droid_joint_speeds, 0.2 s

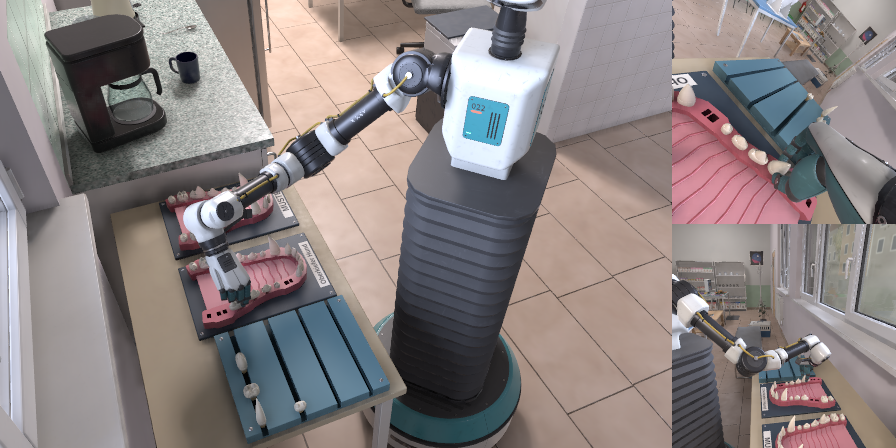R joints 22 41 71 75 -84 -75, 463 -435 25, 5 1 -100, 46 89 4, 6, tips 15 31 124, 16 60 125, 6 45 63, -10 42 56, -22 42 51. Torso joints 400. Base. Camera 1180 159 1145, -65 -31 -69, -42 91 0

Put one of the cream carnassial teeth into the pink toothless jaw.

[-0.02, 0.02, 0.04, 0.02, 0.00, 0.02, 1.00, -0.003, -0.031, 0.008, -0.004, 0.021, 0.004, 0.000, 0.000, 0.000, 0.000, 0.004, 0.001, 0.000, 0.000, 0.000, 0.000, 0.000, 0.000, 0.00]
